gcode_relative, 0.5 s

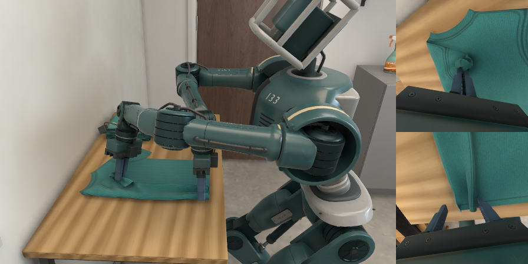R 297 66 792, -1 16 -99, -1 -99 -16, 70. L 556 8 787, 17 26 -95, -52 -80 -31, 4. Base. Camera 284 824 1373, 3 -89 -46, -100 -4 1

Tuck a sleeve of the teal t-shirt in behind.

T1 G91 G1 X0.3 Y-7.8 Z0.3 A-12.7 B0.0 C-0.1 S70.2
T2 G91 G1 X0.0 Y0.0 Z0.0 A0.0 B0.0 C0.0 S5.7
